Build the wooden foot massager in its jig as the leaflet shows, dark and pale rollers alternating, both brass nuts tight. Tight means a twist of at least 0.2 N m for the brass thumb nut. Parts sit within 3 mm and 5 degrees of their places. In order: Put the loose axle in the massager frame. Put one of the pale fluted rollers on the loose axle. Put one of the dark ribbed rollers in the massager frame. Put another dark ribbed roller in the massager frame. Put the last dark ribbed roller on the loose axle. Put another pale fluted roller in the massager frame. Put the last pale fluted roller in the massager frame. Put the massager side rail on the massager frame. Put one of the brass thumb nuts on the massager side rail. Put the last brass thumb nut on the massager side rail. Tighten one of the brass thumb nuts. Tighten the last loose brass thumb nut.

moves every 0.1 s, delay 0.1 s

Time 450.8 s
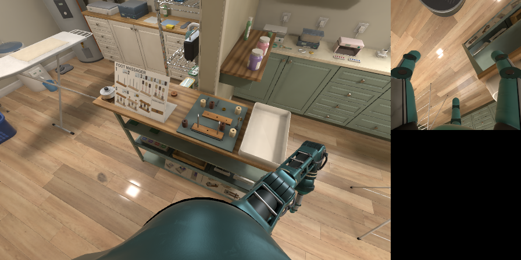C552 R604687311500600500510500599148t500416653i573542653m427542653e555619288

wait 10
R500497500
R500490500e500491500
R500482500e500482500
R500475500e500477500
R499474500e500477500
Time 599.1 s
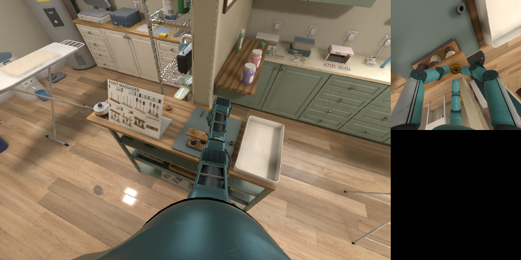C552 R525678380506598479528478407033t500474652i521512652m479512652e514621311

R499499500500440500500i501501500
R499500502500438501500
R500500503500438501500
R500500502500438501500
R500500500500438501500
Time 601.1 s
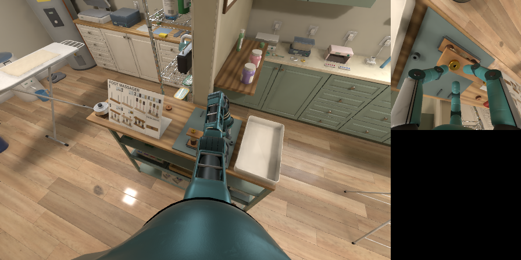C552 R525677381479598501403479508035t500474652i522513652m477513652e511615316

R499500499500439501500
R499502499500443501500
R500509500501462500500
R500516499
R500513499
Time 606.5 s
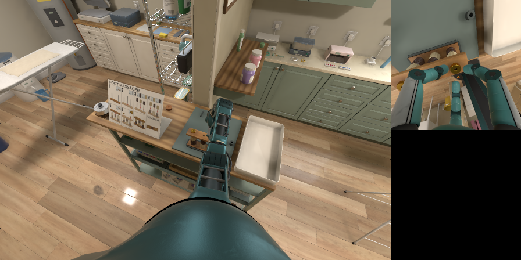C552 R525678380508599488554486417036t500474653i523513652m477513652e515624308

R502500499509449509500
R502500500506450508500
R501500501502452505500
R501500501500455502500
R499505501500467501500
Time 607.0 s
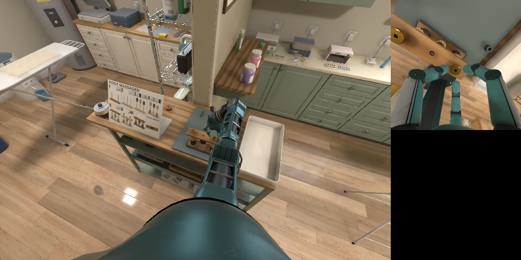C552 R525679380501600500599499486036t500474653i523513653m478513652e522613315

R499515500500484501500
R500516499
R501509499
hold
hold
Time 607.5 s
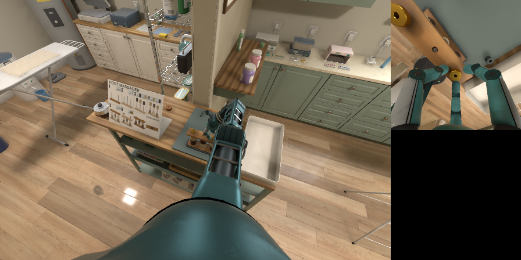C552 R525684380500600500600500500036t500474653i523513653m478513652e524603321

Rt500502500
R499500500t500506500i496497500m504498500
R499500500500499500500
Rt500506500i495497500
R500500500500500500500t500506500i495497500m504498500
Rt500506500i495497500m504498500
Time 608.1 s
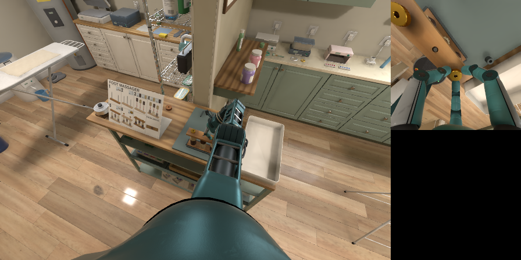C552 R525684380500600500600500501025t500480653i518511653m481511652e524602321

R500500500500503500500t500501499i495497500m499500500
R500500500500510499500t500506497i495497497m505497497
R500501500500518500500t500515493i484491491m517490491
R500501499500522500500t500519491i480488487m523487487
R500500499500528500500
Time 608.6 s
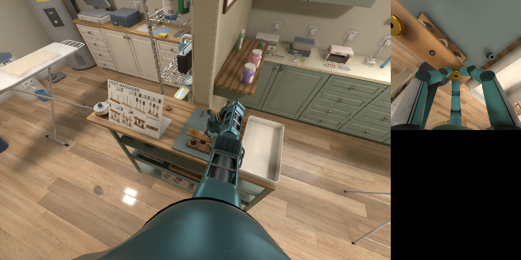C552 R525684380500600500598500480019t500483653i515509652m482510652e523614314

R500500500500535500500m521488488
R500500500500540500500
R500500499501542500500
R500501499501542500500t500519490i477487485m523486486
R499501500500542500500t500522488i475486483m526485484
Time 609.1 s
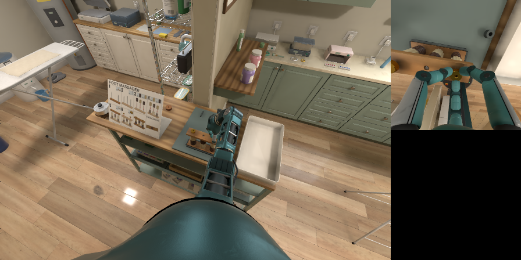C552 R525684380500600500564500423019t500483652i515508652m482510652e518628303

R499501500500534500500t500524486i473484480m528483481
R498500500500518500500i473485481
Rt500521488
Rt500519489
hold
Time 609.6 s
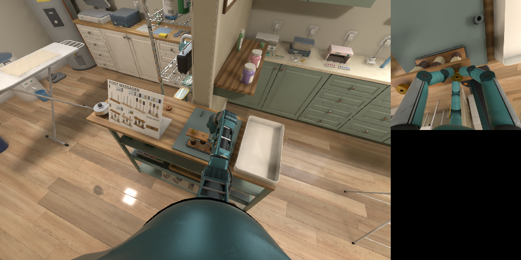C552 R525684380500600500538500408018t500487651i514508652m481511652e515631300

R500500500500505500500
R500500500500512500500i472486480m530483480
R499500500500513500500i472486481
R499500500500508500500i472486481
Rt500518490i472486481
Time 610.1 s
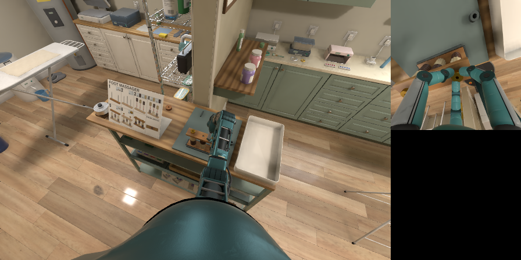C552 R525684380500600500526500403018t500487651i514508652m481511653e514632299

Ri472487480
Ri472487480m531483479
Rt500509496i485493492m517491492
R499500499t500499500i500500501m501500500
R499500499500500499500i501500500m499500500
Rt500498500i501500500m499501500
R499494499500497500500t500498499i501501499m499501499
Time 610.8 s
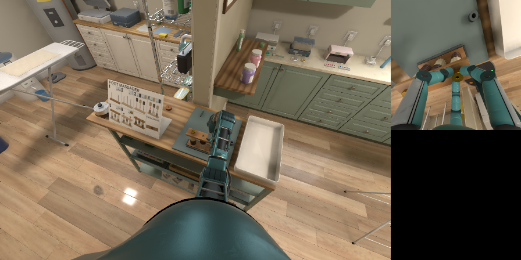C552 R525684380501600500526500404022t500485651i517510653m479512653e514632299

R500482500500494500500t500497499i501501499m498501499
R500478501500494500500t500491500i505503499m496503499
R501487500500496500500t500491501i505503500m497501500
Rt500493502m500500501
R500500500m502499500
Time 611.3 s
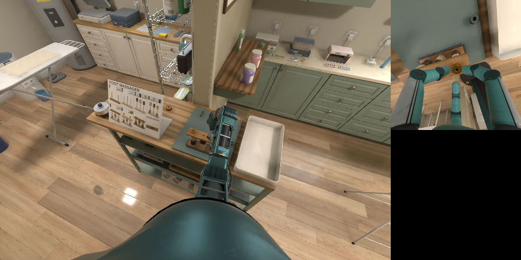C552 R525678380500600500534500406035t500476652i521512652m476514653e515631300

hold
Rt500499500 B504500500
B515500500
B527500500
R501502504 B531500500
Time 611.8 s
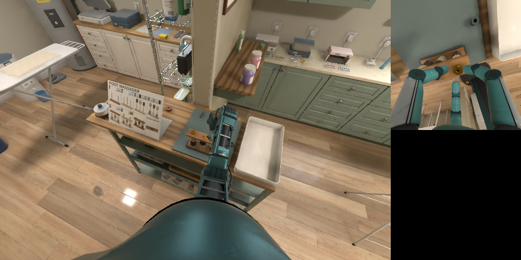C552 R525677381500600500534500406035t500474652i522513652m477513652e515631301

B522500500
hold
hold
hold
hold
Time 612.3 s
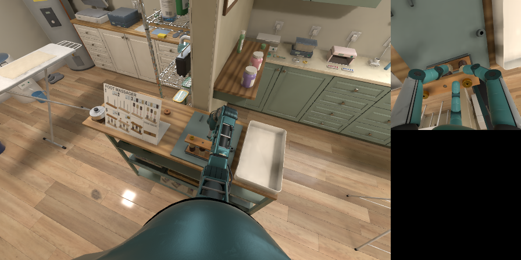C552 R525678379500600499534499406035t500474652i522513652m477513652e515631299

hold
hold
hold
hold
hold
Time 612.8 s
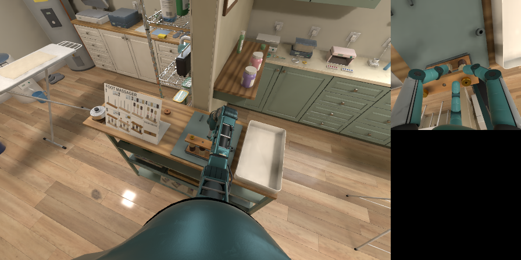C552 R525678379500600499534499406035t500474652i522513652m477513652e515631299

hold
R494500501499477499500
R486501505497455498500
R475501509493443495500
R465501509491442491500
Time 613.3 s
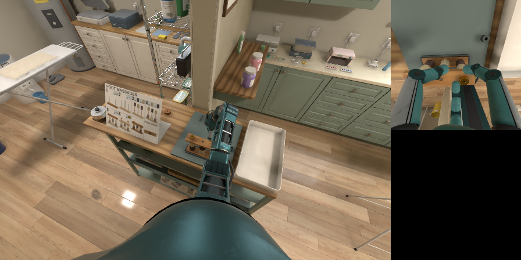C552 R520678381505600496574494433035t500474652i522513652m477513652e515625307

R456499507494441489500
R453498504497442490500
R454499502499442494500
R461499501500442497500
R472500499500442500500
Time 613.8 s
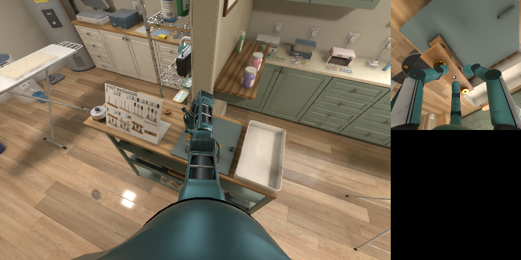C552 R500678383521598504596479520035t500474652i522513652m477513652e505614318

R482500498500442501500
R492500498500443500500
R498500499500443500500
R501499500499442500500
R501499499499442500500
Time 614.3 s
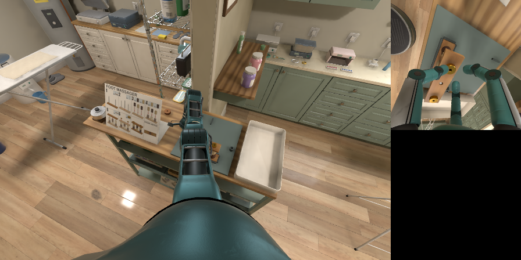C552 R494678383505598521524478595035t500474652i522513652m477513652e498606323

R501500500500442500500
R501500500500442500500
R501500501500442499500
R501500500500441499500
R501500501500441499500
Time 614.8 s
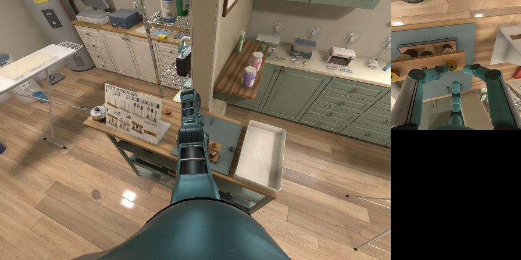C552 R494678383485598515431478570035t500474652i522513652m477513652e496608321

R500500501500442500500
R500500501500442500500
R500500500500442499500
R500500498500442499500
R500500496500442499500
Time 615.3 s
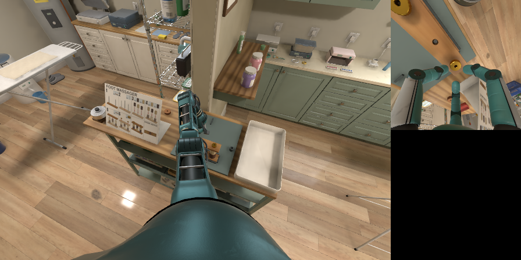C552 R494677383479598495405479477035t500474652i522513652m477513652e495616316

R500500496501442500500
R499502497501446500500
R500509499501465500500
R500515500
R500513500500498500500
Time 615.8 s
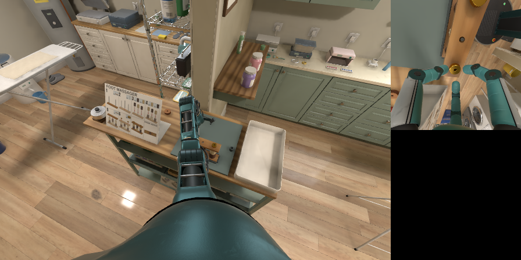C552 R494680381488598483444480420035t500474652i522513652m477513652e496622311

hold
hold
R500500499
Rt500502500i499499500m502499500
R501500500t500505500i497498500m504498500
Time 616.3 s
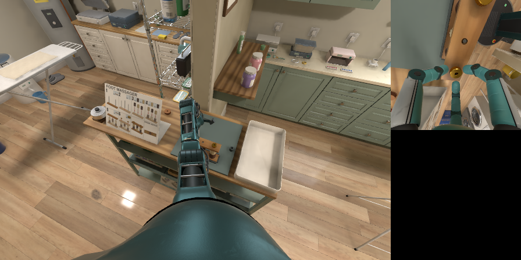C552 R494682381488598483444480420035t500474652i522513652m477513652e496622311

R501500501500499500500
Rt500505500i497498500m504498500
R500500500500500500500t500505500i497498500m504498500
R500500500500501500500t500505500i497498500m504498500
R500500499500505500500t500505500i496498500m504498500
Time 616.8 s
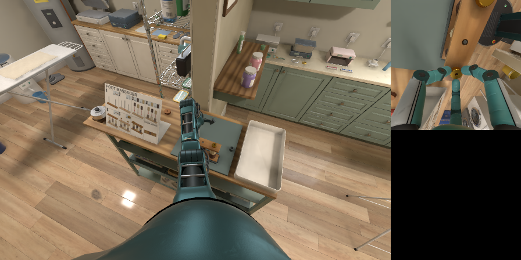C552 R494682381488598483444480420023t500481653i518511652m483510652e496622311

R500500499500525500500t500499500i501500500m502499500
R500501498500547500500t500509496i490494495m511494495
R501501498500560500500t500518490i479488487m521488486
R501500497500563500500t500525486i472484481m527484480
R500500497499564500500m526485482
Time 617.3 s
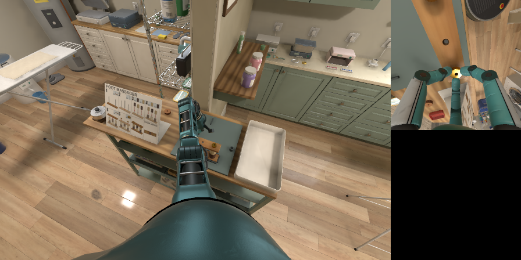C552 R494682381479598497404479481014t500483652i514508650m489507650e495619314

R499502497499564500500i476486484
R498502498499564500500
R497502498499563500500
R496502498499563500500
R496502499499563501500
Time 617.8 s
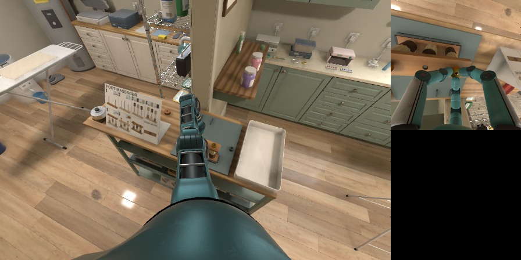C552 R494682381486598516433479571014t500483652i514508650m489507650e495612319

R496502500499563501500
R496502500499564501500
R495502501500564501500
R496502502500564501500
R496502502500563502500
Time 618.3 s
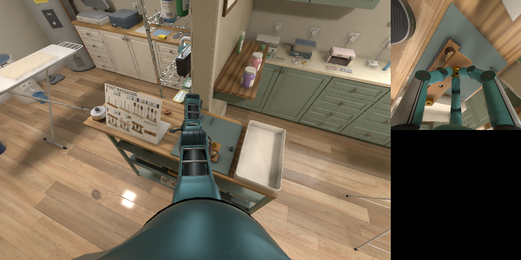C552 R494682381511598519544478587014t500483652i514508650m489507650e498610321

R497503503500564502500
R497503503501564502500
R498503503501564501500
R499503503501563501500
R500502504501564502500
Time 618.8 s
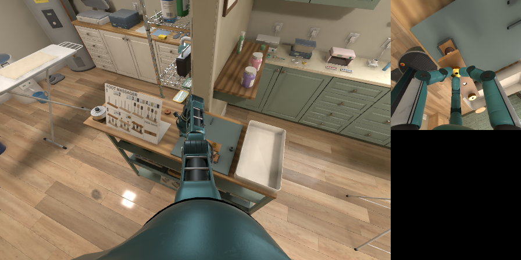C552 R493682381522598499597478498014t500483652i514508651m489507650e500617316

R501502504501564501500
R502502504502560501500
R501502503502539501500
R501502502502516501500
hold
